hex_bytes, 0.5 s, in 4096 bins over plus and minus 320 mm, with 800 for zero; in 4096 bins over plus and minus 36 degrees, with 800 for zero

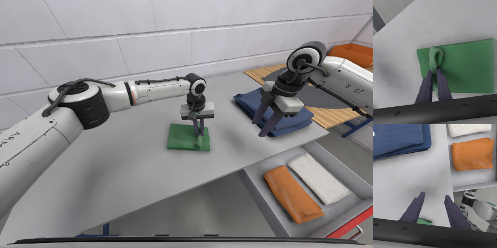R 288 375 319, 0 100 0, 5 0 -100, 54. L 65 474 368, 15 99 -1, -99 15 5, 12. Base. Head 0 48. Camera 1326, 0 74 67, 100 0 0

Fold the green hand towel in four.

8078008008018018279438007FA876800800800F3A800800800800800
